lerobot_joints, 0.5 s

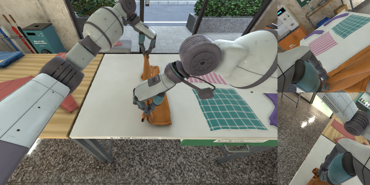R joints 120 54 -84 136 96 -56 -10, 476 -31 916, 0 0 -100, 0 100 0, 0, tips 19 50 153, 30 58 153, 5 65 155. L joints 107 12 -48 60 84 -89 -50, 888 -49 943, 0 0 -100, 1 100 0, 0, tips 22 -44 154, 29 -64 155, 6 -61 154. Torso joints 327. Base. Head 0 48. Camera 245 0 1275, 67 0 -74, 0 -100 0
{"right_j1.pos": 119.7, "right_j2.pos": 54.2, "right_j3.pos": -84.4, "right_j4.pos": 136.2, "right_j5.pos": 95.5, "right_j6.pos": -56.5, "right_j7.pos": -9.9, "right_grip.pos": 0, "right_thumb_x.pos": 18.8, "right_thumb_y.pos": 50.2, "right_thumb_z.pos": 153.4, "right_index_x.pos": 30.3, "right_index_y.pos": 57.7, "right_index_z.pos": 153.3, "right_middle_x.pos": 4.9, "right_middle_y.pos": 65.4, "right_middle_z.pos": 154.6, "left_j1.pos": 107.2, "left_j2.pos": 11.9, "left_j3.pos": -48.5, "left_j4.pos": 60.3, "left_j5.pos": 84.3, "left_j6.pos": -88.7, "left_j7.pos": -49.8, "left_grip.pos": 0, "left_thumb_x.pos": 21.6, "left_thumb_y.pos": -44.1, "left_thumb_z.pos": 154.3, "left_index_x.pos": 29.3, "left_index_y.pos": -64.3, "left_index_z.pos": 155.0, "left_middle_x.pos": 5.7, "left_middle_y.pos": -61.3, "left_middle_z.pos": 154.0, "t1.pos": 327.1, "forward.pos": 0.0, "left.pos": 0.0, "turn_left.pos": 0.0, "pan.pos": 0.1, "tilt.pos": 48.0}

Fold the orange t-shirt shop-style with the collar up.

{"right_j1.pos": 117.8, "right_j2.pos": 51.3, "right_j3.pos": -85.8, "right_j4.pos": 135.3, "right_j5.pos": 91.2, "right_j6.pos": -55.3, "right_j7.pos": -7.7, "right_grip.pos": 0, "right_thumb_x.pos": 25.2, "right_thumb_y.pos": 84.6, "right_thumb_z.pos": 137.7, "right_index_x.pos": 28.0, "right_index_y.pos": 38.7, "right_index_z.pos": 144.2, "right_middle_x.pos": 6.5, "right_middle_y.pos": 54.8, "right_middle_z.pos": 148.9, "left_j1.pos": 105.0, "left_j2.pos": 13.8, "left_j3.pos": -48.1, "left_j4.pos": 60.7, "left_j5.pos": 84.1, "left_j6.pos": -88.1, "left_j7.pos": -52.3, "left_grip.pos": 0, "left_thumb_x.pos": 25.3, "left_thumb_y.pos": -81.3, "left_thumb_z.pos": 138.2, "left_index_x.pos": 28.6, "left_index_y.pos": -40.6, "left_index_z.pos": 144.0, "left_middle_x.pos": 6.5, "left_middle_y.pos": -50.6, "left_middle_z.pos": 148.0, "t1.pos": 327.2, "forward.pos": 0.0, "left.pos": 0.0, "turn_left.pos": 0.0, "pan.pos": 0.2, "tilt.pos": 48.0}
